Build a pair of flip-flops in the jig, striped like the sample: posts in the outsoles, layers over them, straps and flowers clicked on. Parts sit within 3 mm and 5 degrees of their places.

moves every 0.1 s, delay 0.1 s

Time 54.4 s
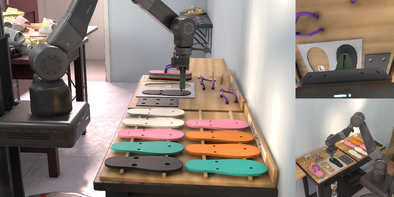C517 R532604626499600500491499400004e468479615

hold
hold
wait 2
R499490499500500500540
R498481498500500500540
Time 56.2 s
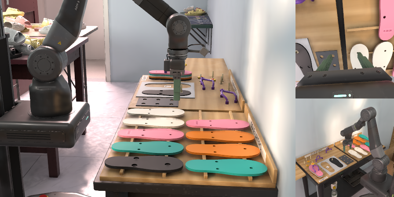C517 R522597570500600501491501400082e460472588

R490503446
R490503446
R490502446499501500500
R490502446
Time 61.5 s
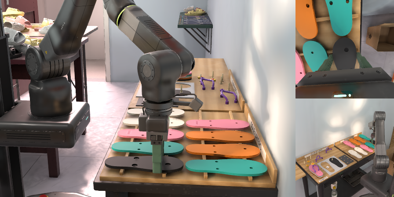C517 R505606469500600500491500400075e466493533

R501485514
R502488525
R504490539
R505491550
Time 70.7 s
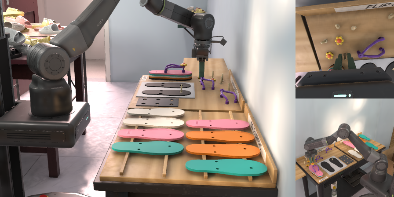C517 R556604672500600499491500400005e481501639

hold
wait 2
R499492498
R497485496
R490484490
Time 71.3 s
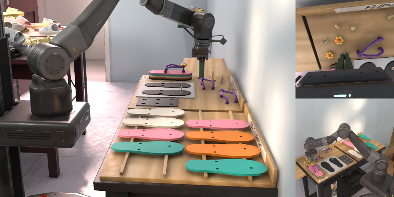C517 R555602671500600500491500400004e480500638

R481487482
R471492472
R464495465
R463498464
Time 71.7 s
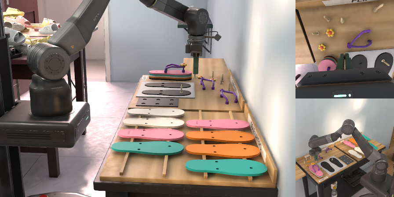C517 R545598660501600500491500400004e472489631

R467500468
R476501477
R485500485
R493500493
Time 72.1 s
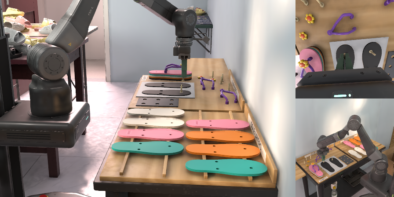C517 R534599650500600500491500400004e466482625

R497499497
hold
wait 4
R499504500
R500508500
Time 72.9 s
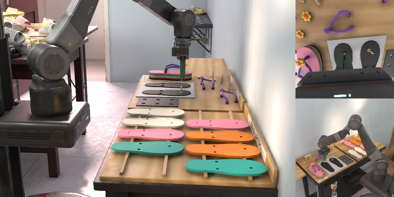C517 R534599650500600500491500400004e466482625

R500508500
R499506499
R498506499
R499506499
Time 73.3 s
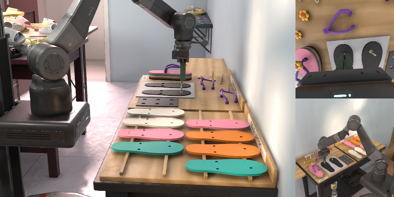C517 R534602650500600499491499400004e468483626

hold
R499500499
hold
hold
R499499499500500500516
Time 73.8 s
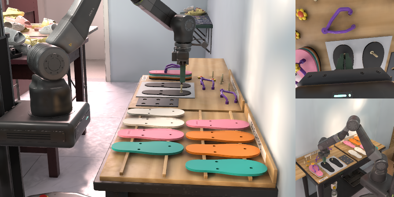C517 R534604650500600499491499400004e468484626

hold
hold
hold
hold
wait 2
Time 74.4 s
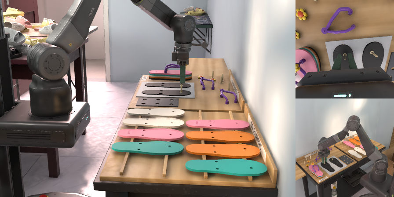C517 R534604650500600499491499400020e468484626

hold
R499489499501500500497
R503479500
R518478505
R536485510
R546493512
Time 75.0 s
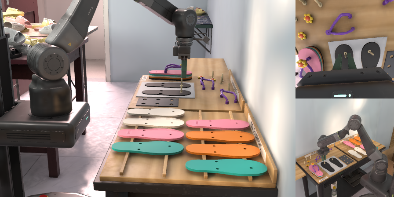C517 R539597651500600500491500400017e470485626

R549498513
R549501513
R548502512
R543503511
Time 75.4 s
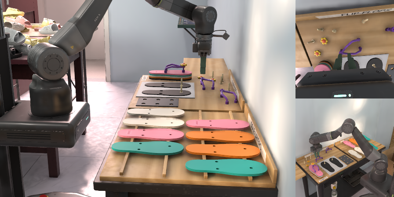C517 R560596657499600500491500400017e483498630

R536503509
R526501506
R516500504
R507500502
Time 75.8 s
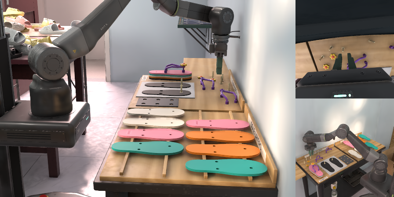C517 R574597661500600500491500400017e491509633

hold
hold
hold
hold
hold
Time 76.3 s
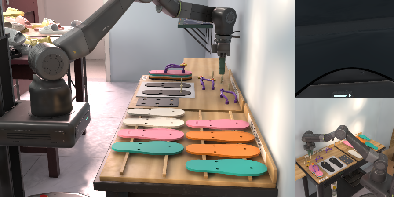C517 R575598661500600500491500400017e492510633

hold
R499507500
R499514500
R499516500
R500511500
R499505499
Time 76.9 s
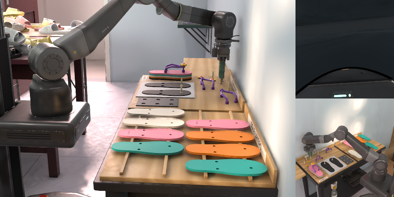C517 R576603662500600500491500400017e493512634

R499501499
hold
R499499499500500500483
hold
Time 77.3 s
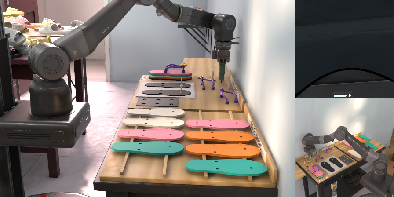C517 R576604662500600500491500400017e493512634

hold
hold
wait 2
R498489500
R495479499
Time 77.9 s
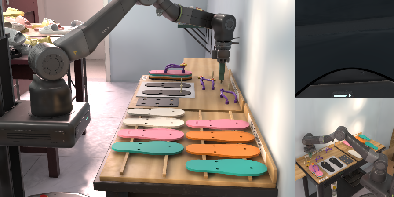C517 R575604661500600500491500400004e493512634

R482472498
R467473498
R456479498
R451488497
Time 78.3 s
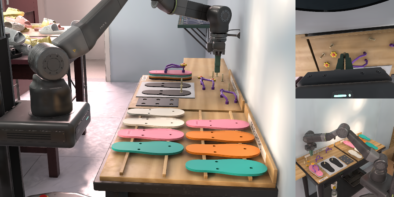C517 R566593661500600500491500400004e483498632

R449496496
R449500496
R449502497
R449503497
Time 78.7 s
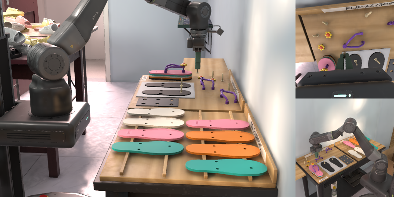C517 R545592660500600500491500400004e469485629

R449505497
R450506497
R455507497
R463507497
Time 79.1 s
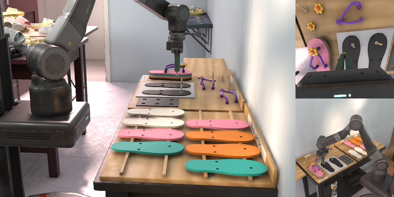C517 R523595659500600500491500400004e457478627

R475508498
R485507498
R493504499
hold
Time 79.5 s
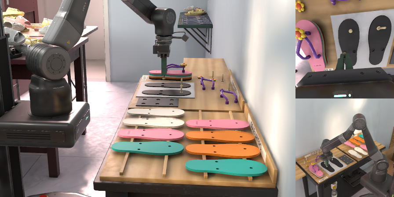C517 R514598658500600500491500400004e454476627

hold
hold
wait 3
R499504499
R499508499
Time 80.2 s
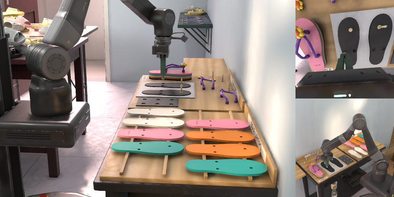C517 R514599658500600500491500400004e454476627

R499508499
R500507499
R500506499
R499506499
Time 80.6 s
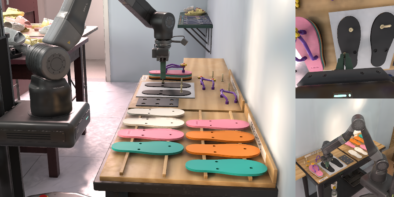C517 R514603658500600500491500400004e456478628

hold
hold
R500499500
hold
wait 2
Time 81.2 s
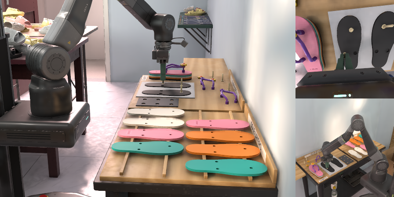C517 R514604658500600500491500400004e457478629

R499499499500500500513
hold
hold
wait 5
R500489499500500500503
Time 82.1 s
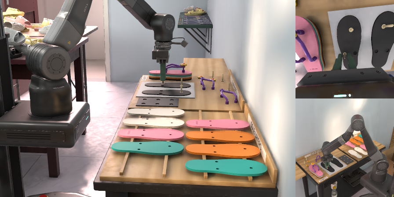C517 R514604658500600500491500400017e457478629

R503480501
R517478507
R532483515
R542489519
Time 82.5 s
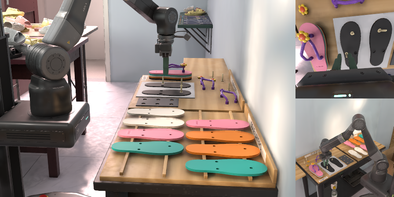C517 R521596662500600500491500400020e458479628

R545492520
R546495520
R546496521
R546498521
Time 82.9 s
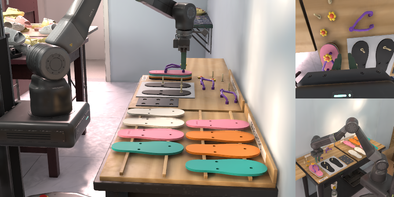C517 R541593671499600500491500400020e469489635

R545499521
R545501521
R544502520
R539505518
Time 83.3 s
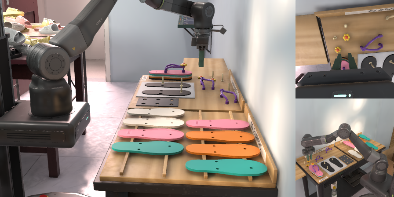C517 R560594680499600500491499400020e482505642

R533506515
R522507510
R512507505
hold
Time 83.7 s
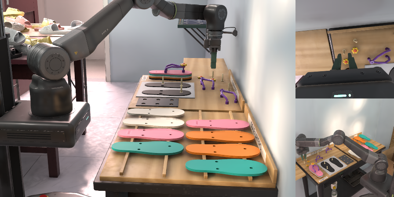C517 R571597685499600500491500400020e490518646

R500500500
hold
hold
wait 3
R499507499
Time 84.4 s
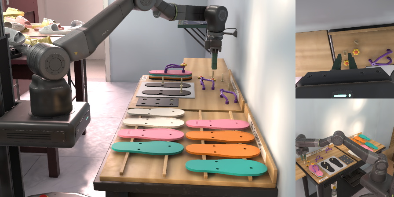C517 R571598685500600500491500400020e490518646

R499514499
R499516499
R499512499
R499506499
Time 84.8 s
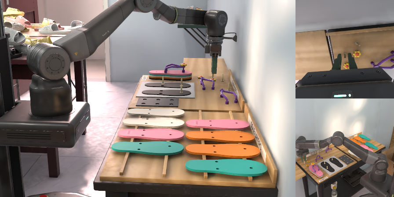C517 R571604685500600500491500400020e491520646

hold
hold
R499498500500500500480
hold
hold
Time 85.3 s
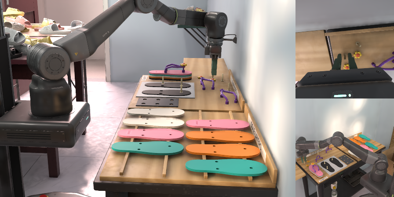C517 R571604685500600500491500400020e491521646

R499499499
hold
hold
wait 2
R498492498
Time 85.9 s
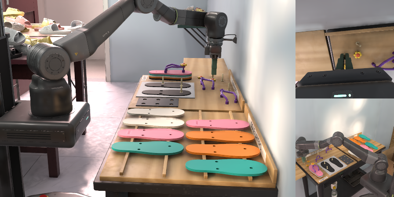C517 R571604685500600500491500400004e491521646

R495486497
R488485492
R478490486
R466492479
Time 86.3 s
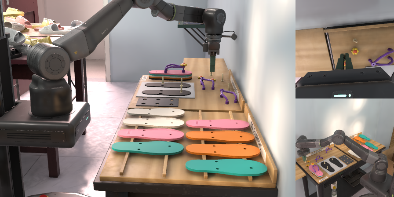C517 R566600682500600500491500400004e487512644

R457493473
R453495470
R452497469
R451499469
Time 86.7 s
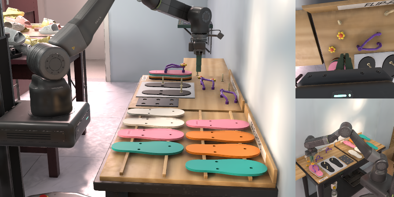C517 R548598670500600500491500400004e474493636

R451499469
R452500469
R453500470
R456500472
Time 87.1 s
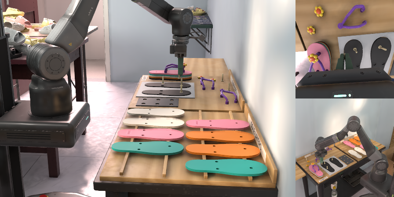C517 R527598657500600500491500400004e462481627

R461500476
R471500482
R482500488
R492499494
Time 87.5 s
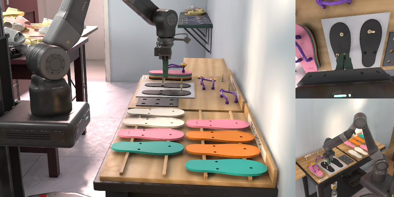C517 R515598649500600500491500400004e454475622

R497499498
hold
hold
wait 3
R500504499
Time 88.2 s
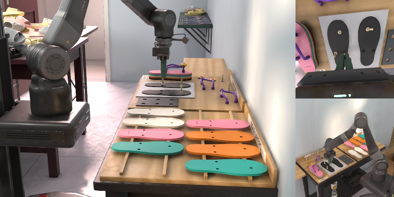C517 R514598649500600500491500400004e454475622

R499508499
R499509499
R499507500
R500506500
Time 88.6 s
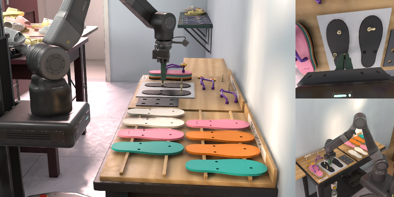C517 R514602649500600500491500400004e456476624

R499505499
R499503499
hold
hold
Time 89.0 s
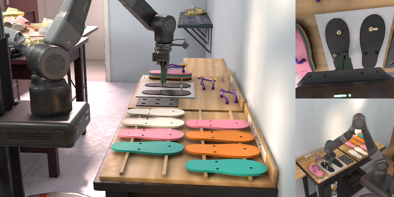C517 R514604649499600500491500400004e457477624

hold
R499499499500500500516
hold
hold
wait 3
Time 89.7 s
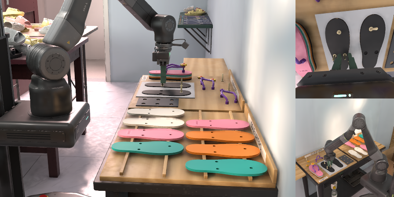C517 R514604649499600500491500400020e457477624

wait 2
R500489499
R504480498500500499500
R520479495500500497500
R537486491500500495500
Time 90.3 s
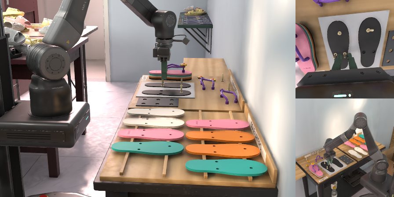C517 R517597648501600500491500400020e455475622

R548492488499500494500
R551496488499500494500
R551499488499500493500
R551500488500500493500
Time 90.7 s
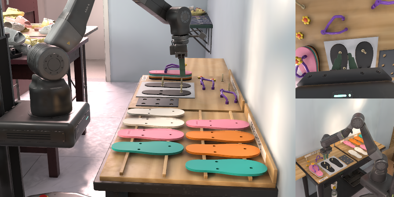C517 R539596644510599498491499400020e464479621

R551500488500499493500
R551501488499500493500
R550501488499500493500
R549501488500500493500
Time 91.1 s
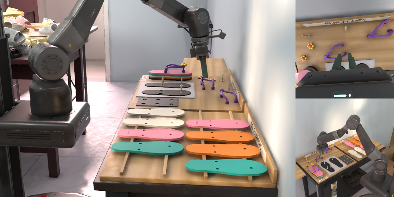C517 R561596639519598498491499400020e476487621

R544501489500500493500
R538501491500500494500
R527500493500500496500
R516499495
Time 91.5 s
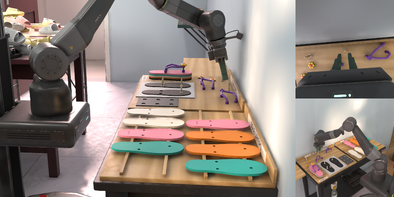C517 R578597635526596498491500400020e484494620

R507498498500500498500
hold
hold
hold
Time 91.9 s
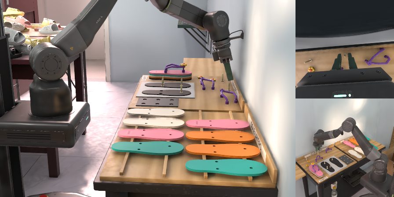C517 R580597635528596498491500400020e485494620

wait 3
R499508499
R499516500
R499518500
R499512499500500500500
